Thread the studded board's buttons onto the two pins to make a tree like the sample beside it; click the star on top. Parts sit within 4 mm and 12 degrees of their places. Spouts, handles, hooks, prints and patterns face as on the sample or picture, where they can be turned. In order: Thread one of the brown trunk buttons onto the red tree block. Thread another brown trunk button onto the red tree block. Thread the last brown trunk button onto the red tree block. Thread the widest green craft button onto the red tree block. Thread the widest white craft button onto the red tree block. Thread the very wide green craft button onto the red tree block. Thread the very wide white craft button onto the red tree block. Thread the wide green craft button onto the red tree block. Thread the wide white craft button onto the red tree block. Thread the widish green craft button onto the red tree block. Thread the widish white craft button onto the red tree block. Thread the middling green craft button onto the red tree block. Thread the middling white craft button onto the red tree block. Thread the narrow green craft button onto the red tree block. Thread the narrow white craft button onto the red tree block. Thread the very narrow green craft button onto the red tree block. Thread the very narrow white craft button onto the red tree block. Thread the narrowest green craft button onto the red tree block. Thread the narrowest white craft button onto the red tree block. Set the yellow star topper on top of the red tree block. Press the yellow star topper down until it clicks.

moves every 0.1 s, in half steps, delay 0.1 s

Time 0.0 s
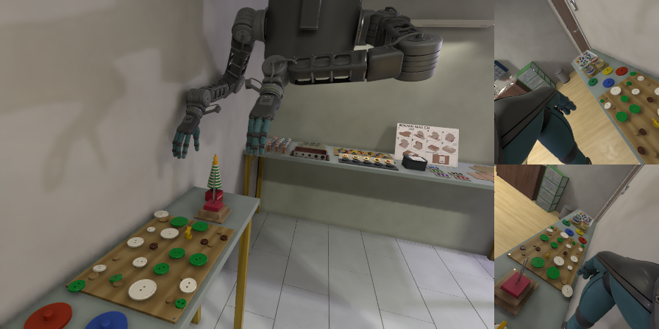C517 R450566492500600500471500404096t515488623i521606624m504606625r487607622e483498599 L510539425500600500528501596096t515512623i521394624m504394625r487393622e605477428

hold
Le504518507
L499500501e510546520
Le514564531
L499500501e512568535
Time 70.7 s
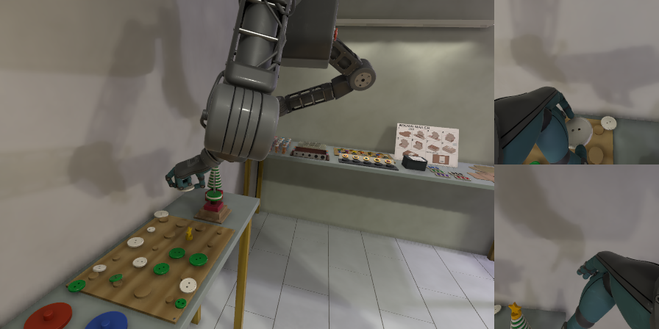C517 R494553541455580459415476546096t515488623i521606624m504606625r487607622e613484525 L458581444485594532597507525031t515485610i516422609m507455564r490457557e499514348

L561454577498538507500
L561470580498532504500
L559484576500526503500
L545498559500516503500
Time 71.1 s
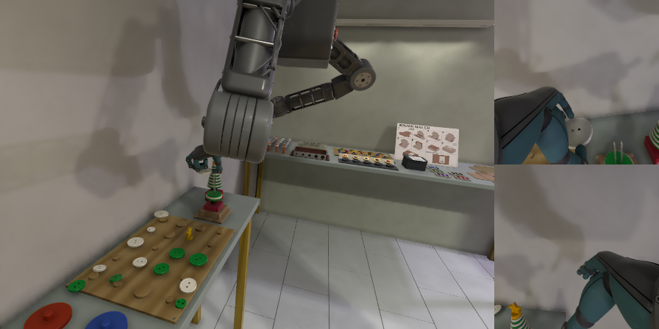C517 R494553541455580459415476546096t515488623i521606624m504606625r487607622e613484525 L470573460490594533599511500031t515485610i516422609m507455564r490457557e498516352

L530508537
L513508518500502500500
L505504506
hold
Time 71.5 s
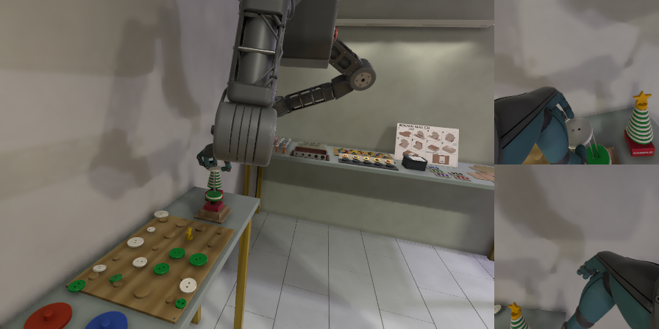C517 R494553541456580459415476546096t515488623i521606624m504606625r487607622e613484525 L475574467491594534599512495031t515485610i516422609m507455564r490457557e501520359

hold
L501508516504502499500e491504508
L503514530507504499500e490508519
L503516530507504499500
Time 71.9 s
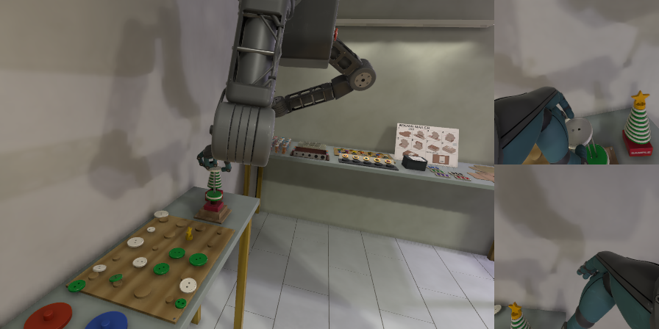C517 R494553541455580459415476546096t515488623i521606624m504606625r487607622e613484525 L476574468491593535599511495031t515485610i516422609m507455564r490457557e500520359

L503512516
L501510504
L499508501
L500508500
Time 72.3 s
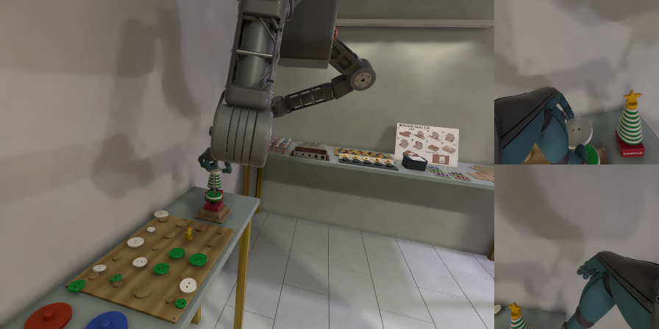C517 R494553541455580459415476546096t515488623i521606624m504606625r487607622e613484525 L476577472492592538599511493031t515485610i516422609m507455564r490457557e500521362

L500508500
hold
hold
hold
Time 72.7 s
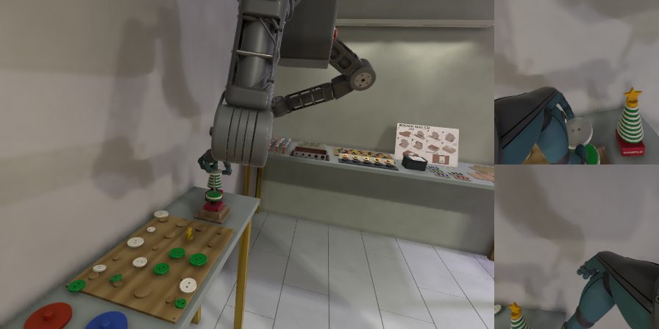C517 R494553541455580459415476546096t515488623i521606624m504606625r487607622e613484525 L476579472492592538599511493031t515485610i516422609m507455564r490457557e500522362

L500520500
L500544500
L500574500
L500588500e500508524
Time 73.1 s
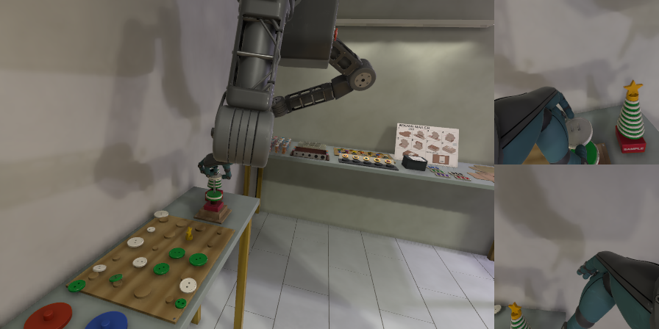C517 R494553541455580459415476546096t515488623i521606624m504606625r487607622e613484525 L476585472492592538599511493031t515485610i516422609m507455564r490457557e500522363

L501578499
L500552500
L501526499
hold
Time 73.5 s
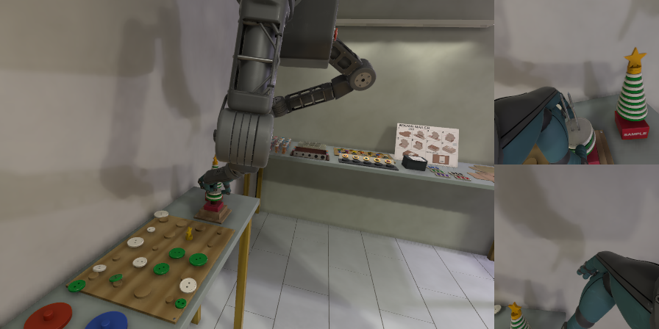C517 R494553541455580459415476546096t515488623i521606624m504606625r487607622e613484525 L476599472492592538599511493031t515485610i516422609m507455564r490457557e501523368

hold
hold
L500496500t500495499i500506498m500500499
L500492497t500501500i500501500m500500501
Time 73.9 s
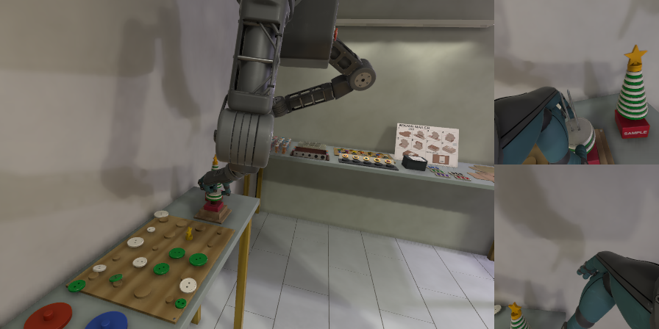C517 R494553541455580459415476546096t515488623i521606624m504606625r487607622e613484525 L476599472492592538599511493031t515485610i516422609m507455564r490457557e501524368

L498486486t500501503i500498504m500500501
L498480467m500500501
L497478433t500501503i500497504
L497482406499498499500t500502500m500501504r500502504e489464419
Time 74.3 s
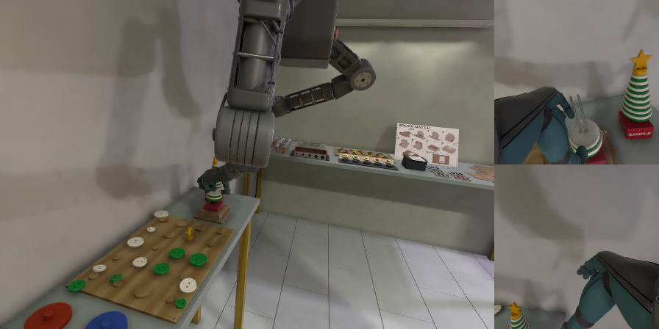C517 R494553541455580459415476546096t515488623i521606624m504606625r487607622e613484525 L476596468492592538599511493034t515486613i516420613m507455565r490457557e501522364

L497492388497496497500i499499501m500502507r500501505e488454411
L495500384499494496500i499499500m500501507r500501505e491448414
L498508381499492496500t500501500m500500505r500501505e495442419
L498512381497492494500r500501504e494442427
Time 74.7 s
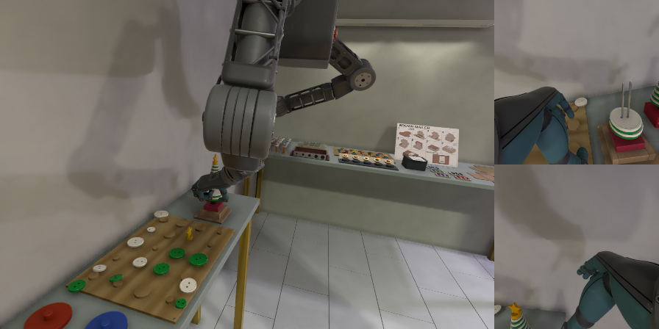C517 R494553541456580459415476546096t515488623i521606624m504606625r487607622e613484525 L475594445493593536600509496035t515488613i515418614m507456572r490459562e499513347

L500518382497492494500t500501500m500500502r500501503e495442435
L500522382499492493500e493442442
L500526382499492493500r500500501e493444450
L498530384497494494500e494448457
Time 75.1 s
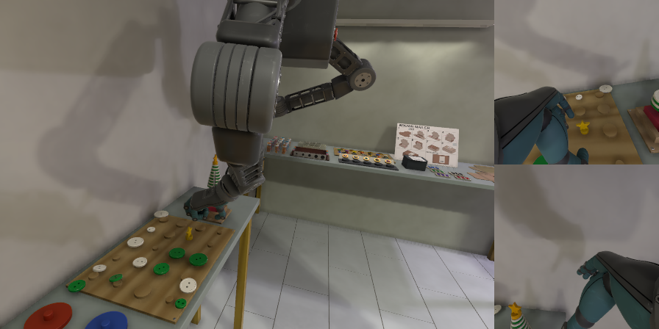C517 R494553541456580459415476546096t515488623i521606624m504606625r487607622e613484525 L475598421496593535600504501037t515489613i515417614m507456574r490460566e498501333

L499536385497494494500e495456467
L499540394499494496500e497466476
L500540419
L500538452
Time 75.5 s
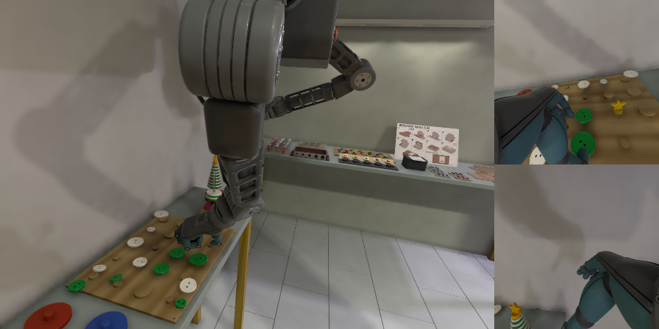C517 R494553541456580459415476546096t515488623i521606624m504606625r487607622e613484525 L474604400497594534600501505037t515489613i515417614m507456574r490460566e497492326

L500524479
hold
hold
hold
